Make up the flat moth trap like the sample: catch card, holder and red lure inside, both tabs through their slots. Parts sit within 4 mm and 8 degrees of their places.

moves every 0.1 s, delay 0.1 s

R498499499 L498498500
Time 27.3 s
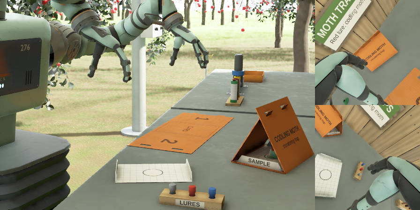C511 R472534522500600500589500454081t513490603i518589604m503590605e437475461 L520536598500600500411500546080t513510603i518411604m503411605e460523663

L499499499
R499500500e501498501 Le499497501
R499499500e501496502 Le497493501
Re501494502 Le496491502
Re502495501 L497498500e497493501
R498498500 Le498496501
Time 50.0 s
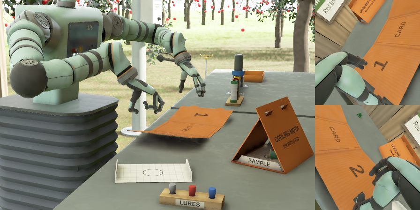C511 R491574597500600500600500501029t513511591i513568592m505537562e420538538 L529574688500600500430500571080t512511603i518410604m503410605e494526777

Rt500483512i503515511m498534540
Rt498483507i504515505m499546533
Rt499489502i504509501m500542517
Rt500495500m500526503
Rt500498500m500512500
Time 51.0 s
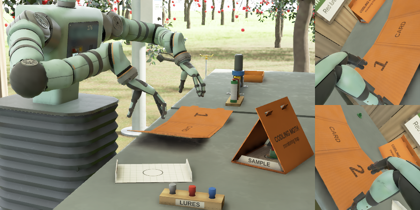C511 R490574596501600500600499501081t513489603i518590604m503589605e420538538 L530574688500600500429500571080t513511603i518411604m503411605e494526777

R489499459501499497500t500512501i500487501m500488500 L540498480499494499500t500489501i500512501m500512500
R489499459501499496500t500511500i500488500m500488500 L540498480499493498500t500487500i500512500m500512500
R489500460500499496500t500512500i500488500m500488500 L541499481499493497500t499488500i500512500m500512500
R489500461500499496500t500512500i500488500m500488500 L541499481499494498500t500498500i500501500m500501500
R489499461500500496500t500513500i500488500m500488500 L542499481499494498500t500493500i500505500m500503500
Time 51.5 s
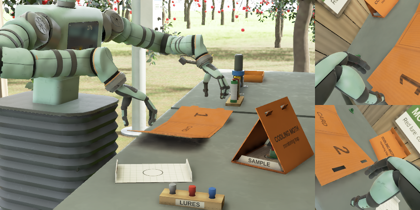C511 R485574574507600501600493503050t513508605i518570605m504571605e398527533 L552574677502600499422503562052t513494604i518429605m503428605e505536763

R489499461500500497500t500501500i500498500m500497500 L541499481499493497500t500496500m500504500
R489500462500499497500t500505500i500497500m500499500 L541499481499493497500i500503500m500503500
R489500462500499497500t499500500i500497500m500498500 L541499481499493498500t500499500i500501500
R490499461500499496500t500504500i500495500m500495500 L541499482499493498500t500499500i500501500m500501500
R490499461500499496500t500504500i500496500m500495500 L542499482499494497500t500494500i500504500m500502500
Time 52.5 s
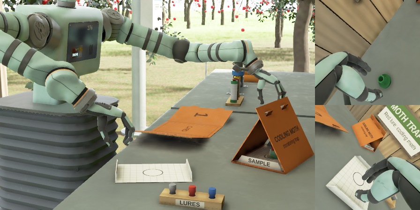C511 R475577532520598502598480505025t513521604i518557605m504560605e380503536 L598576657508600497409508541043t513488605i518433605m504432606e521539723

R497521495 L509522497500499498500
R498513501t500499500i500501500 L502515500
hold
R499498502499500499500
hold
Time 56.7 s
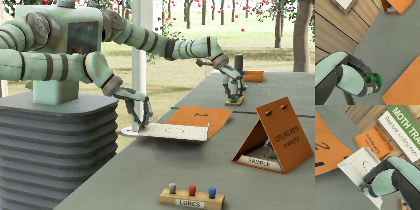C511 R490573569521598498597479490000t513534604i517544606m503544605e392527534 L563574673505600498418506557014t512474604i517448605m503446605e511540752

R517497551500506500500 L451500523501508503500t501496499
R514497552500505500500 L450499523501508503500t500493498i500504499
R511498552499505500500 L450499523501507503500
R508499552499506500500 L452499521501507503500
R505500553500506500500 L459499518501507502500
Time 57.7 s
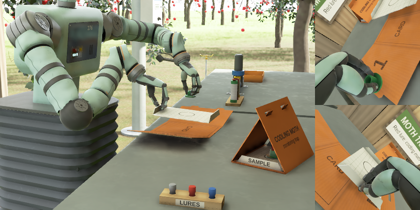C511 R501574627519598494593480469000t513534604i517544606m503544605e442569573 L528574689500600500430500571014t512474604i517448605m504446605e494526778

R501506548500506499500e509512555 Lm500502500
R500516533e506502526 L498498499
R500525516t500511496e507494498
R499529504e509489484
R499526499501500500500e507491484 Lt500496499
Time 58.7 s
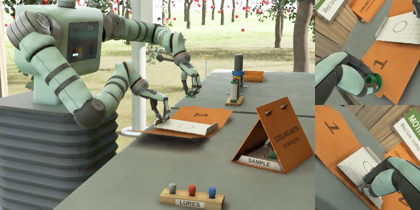C511 R502589646519598492591479463000t512534604i517544606m503544605e449571590 L528574689500600500430500571015t513475604i517447605m504446605e494525777

R499498499 Li500502499
R499498498 L499498498
Lt500495499m500502499
Lt500494499i500503499
L498499499t500493498i500504499
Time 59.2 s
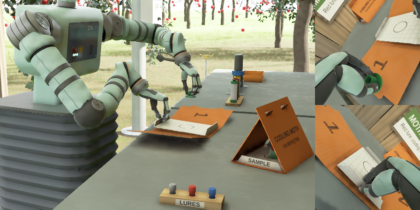C511 R503589645519598492591479463000t512534604i517544606m503544605e449571589 L528574689500600500430500571015t512475604i517447605m504446604e494526777

Lm500503499
hold
R499500499500499499500 Lt501495499
R499502498500497498500
R499503498500497498500
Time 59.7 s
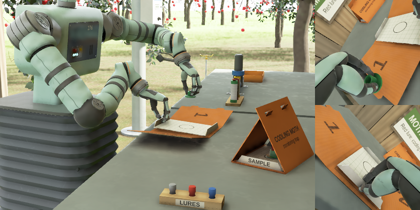C511 R503590645520598492591479464000t512534604i517544606m503544605e449571589 L528574689500600500430500571014t512474604i518448605m503446604e494526777

R499504499500498499500
R499503499500498500500 L499498500
R499500500500499500500 Lm500502500
Li500503500
Lt500495499
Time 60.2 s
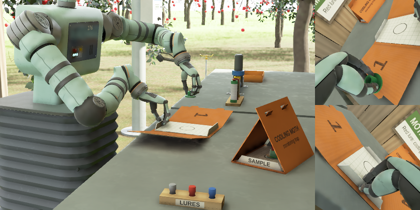C511 R503591645522597493592477468000t512534604i517544606m503544605e450569585 L528574689500600500430500571015t513475604i518448605m503447605e494526777

Lt500496499i500502499m500502499
Rt500509497m501497499 Lt500497499i500502499m500501499
Rt500504499i500497499m500499500
Rt500499500i500501500m500501500
Rt500499500 Lt500496499
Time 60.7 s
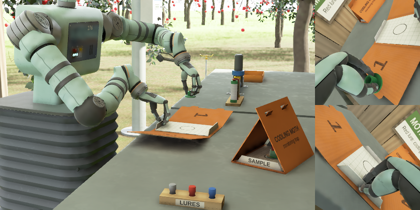C511 R503591645521597493592477467000t512533605i517544606m503544606e450569585 L528574689500600500430500571015t513475604i518448605m503446605e494526777

Rt500499500i500502500m500502500 Lt500494499i500503499m500502499
Rt500498500i500502500m500502500
Rt500496500i500505500m500505500
Rt500493500i500507500m500507500
Rt500496500 Lt500495499
Lt500496499
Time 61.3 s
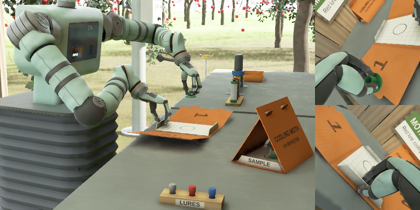C511 R503591645522597493592477467008t512528605i517549606m503549606e450569585 L528574689500600500430500571014t512474604i518448605m503446604e494526777

Ri501501500 Li499502500
Lm501502500
hold
Lt500497499i500502499m500501500
R499497499
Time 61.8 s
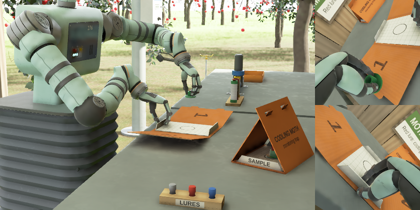C511 R503591645522597493592477467014t512526605i518553606m503553606e450569585 L528574689500600500430500571015t512474604i517447606m504446605e494526777

R499492499 Lt500498499
R498485499e502499502 Lt501497499
R496476493500499501500e501498497 L498498494t501496499
R495469483500497502500 L497499486t501494499i500503499m500502499
R492474469501494504500 L496499471t501493498
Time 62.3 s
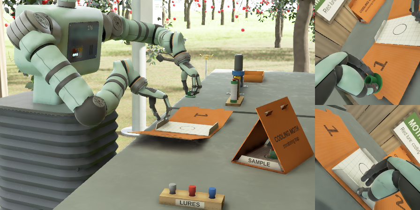C511 R502585644521598493592478468014t512526605i518553606m503553606e450569585 L528574688500600500429500571015t512475604i518448605m503446605e495527776

R489486456501491505500 L495499457i500504499
R488492450501490506500e483473440 L494499449
R488493449501490507500e477468441 L494499447t500494499m501503499
R487492450500490507500 L494499448
R487492451500490507500 L493499450t500493499i499505499
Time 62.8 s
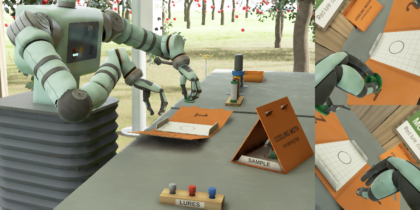C511 R497577621512599498598488483014t512526605i518553606m503553606e441558560 L526575665500600500429499571014t513474604i518448605m503446605e509541756

R487492451501490507500 L493499450t501492498
R487493452501490507500 L494501450t501493498
R491494467500493504500 L495510461t500495498i500503499
R497496486 L496520476t500497499i500502499m500502499
R500498498500500501500 L499526490m500502500
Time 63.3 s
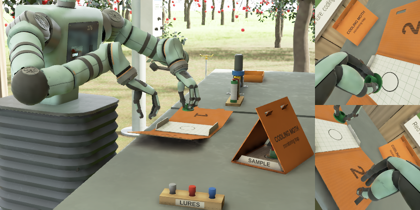C511 R490574597501600500600499501014t512526605i518553606m503553606e420542540 L523577639500600501429499571014t512474604i517448605m504446605e516549728

R500499502 L500527499t500495499
L499518502t501493498i500504499m500503499
L499505501t501495499i500502500m500502499
L499500500
Lt500496499
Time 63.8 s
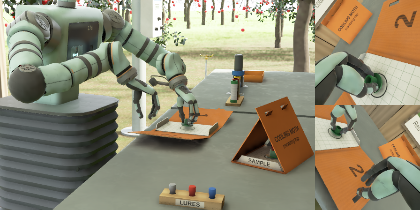C511 R490574596500600500600500501014t512526605i518553606m503553606e419542539 L523588636500600500429500571014t513474604i518448605m504447605e513555726

Lt500497499
hold
L500498502
R499499503 L500498503
hold
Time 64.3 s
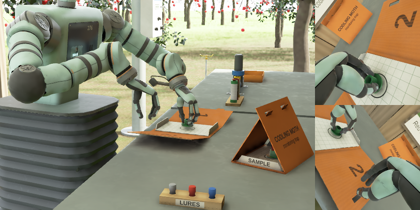C511 R490574596500600500600500501014t512526605i518553606m503553606e419542539 L523588636500600500429500571015t513475604i518448605m504446605e513555726

Lt500496499
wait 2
L499501501499500500500
L499503501498500499500
L499504501498500499500
L499505501
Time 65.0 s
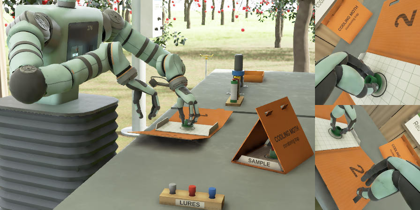C511 R490574596500600500600500501014t512526605i518553606m503553606e420542539 L523589637500600499429501571015t513475604i518448605m504446605e512556727

hold
hold
hold
hold
Rt500498500i500501500m500501500 Lt500497500
Rt500493500i500507500m500507500 Lt500499500i500501500m500501500
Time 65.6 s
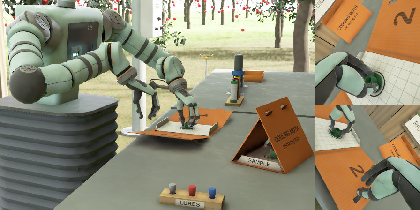C511 R490574596500600500600500501014t512526605i518553606m503553606e420542539 L523591637501600498429502571015t513475604i518448605m504446605e511557728

Rt500492500 L499499501t500501500i500499500m500499500
Lt500501500i500498500m500498500
Lt500502500i500497500m500497500
Lt500503500i500497500m500497500
Lt500506500i500493500m500494500
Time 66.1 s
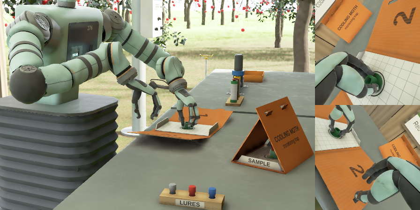C511 R490574596500600500600500501028t512519605i518559606m503560606e420542539 L523591637501600498429502571018t512476604i518446606m504445605e511557728

Lt500506500i500492500
Li500494500m500496500
Lm500498500
hold
hold
hold
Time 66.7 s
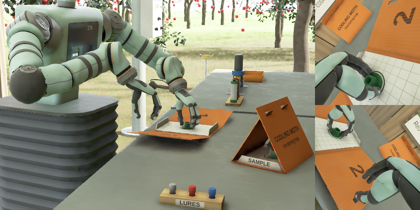C511 R490574596500600500600500501029t512518605i518559606m503560606e420542539 L523591637500600498429502571032t512483604i518438606m504438605e511557728

L499498501
L499496501
L499489500
R500498499 L500481503
R502498489500503500500 L501475515
R505498478499506499500 L502474528
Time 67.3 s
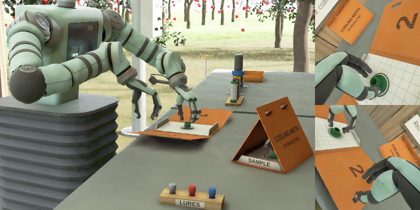C511 R490574595500600500600500500029t512518605i518559606m503560606e419542539 L523585638501600498429502571032t512483604i518437606m504438605e512555728

R508498465499510499500 L502480540
R511498455499513499500 L503488549
R512498451499513498500 L504492553501500501500
R512499450499513498500 L504493554
R512499449499514499500 L505493553502500500500
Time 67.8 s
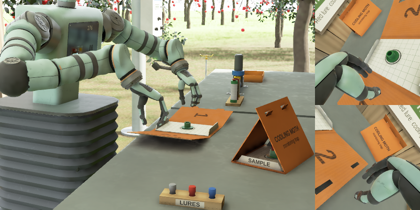C511 R496574573502600499598498480029t512518605i518559606m503560606e412537536 L526577662500600498429502571032t512483604i518437606m504438605e510545750

R513498449499514499500 L505492553
R513498450498513498500 L504493551e470464545
R512498450498514498500 L503494547e470462536
R512498449499514498500 L502495529e482474519
R512498449499514498500
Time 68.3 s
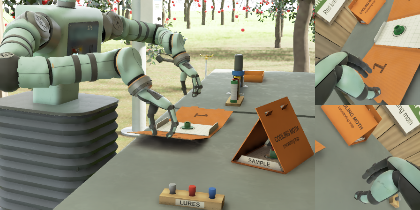C511 R503574545503600497589496455029t512518605i518559606m503560606e409534535 L528574688501600499430501571032t512483604i518437606m504438605e495526776

R513499449498514499500 L500499500501500500500
R514499449498513499500
R513499450498513498500
R512498451498514498500
R512498451499514498500
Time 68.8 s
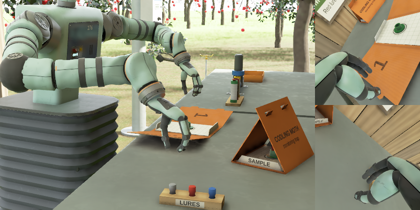C511 R510574516504600495575493434029t512518605i518559606m503560606e415534536 L528574689500600500430500571032t512483604i518437606m504438605e494524778

R512498451499514498500
R513500452498515498500
R513503455498514499500
R509510467498509499500
R505517481498504499500
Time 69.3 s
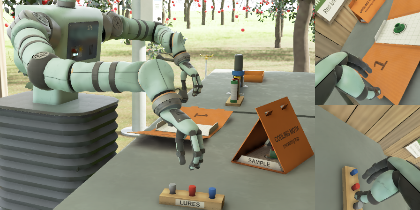C511 R517575490505600493555492417029t512518605i518560606m503560606e431534540 L528574689500600500430500571032t512483604i518437606m504438605e494524778

R502512492
R500503499
R499499501499500500500
hold
hold
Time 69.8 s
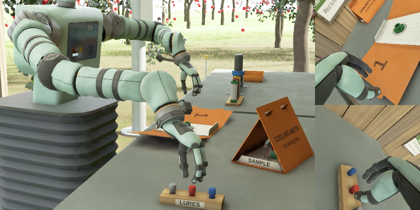C511 R518580486505599492554490416029t512518605i518560606m503560606e436535543 L528574689500600500430500571032t512483604i518437606m504438605e494523778

hold
hold
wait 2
R499507501t501507500i500493500m500494500 L499499500
R499516501
R499515501i500493500m500494500
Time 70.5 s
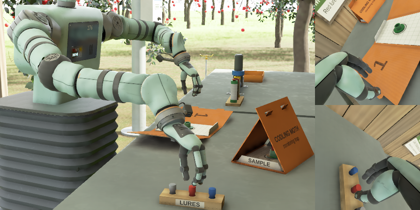C511 R518583486505600492554490416023t513521605i518557606m503557606e437535543 L528574689500600500430500571032t512483604i518437606m504438605e494524778

R499509500t500505499i500495499m500494499
R499504501i500496499m500498499
Rt500509497i499493497m500496498
Rt500501500i499500500m501500500
Rt500504499i500497499m500498500
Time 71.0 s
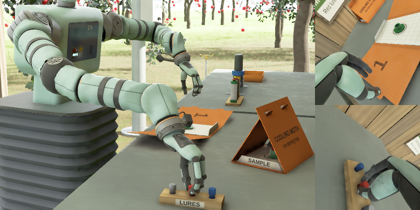C511 R518587486505599491554490416009t513528604i518549605m503551604e438537545 L528574689500600500430500571032t512483604i518437606m504438605e494524777

Rt501508498i500494498m500497499
Rt502512496i500491497m500496498
hold
Rt501510497m500496499
Rt501509497
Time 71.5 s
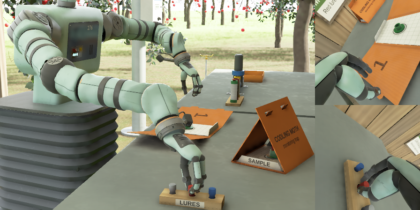C511 R518587486505599491554490416007t513529603i518549605m503550604e438537545 L528574689500600500430500571032t512483604i518437606m504438605e494524777

hold
R498498500
Ri499494498
Rt501508498m501497499
Ri499495499
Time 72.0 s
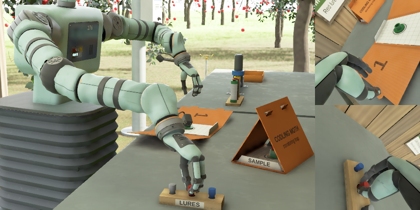C511 R518587486505599491554490416007t513529604i518548605m503549605e438537545 L528574689500600500430500571032t512483604i518437606m504438605e494524777

Rt501507498
hold
R498492501t501504499i500497499m500498499
R498482501t500503499
R499471503t500502499i500498499m500499499
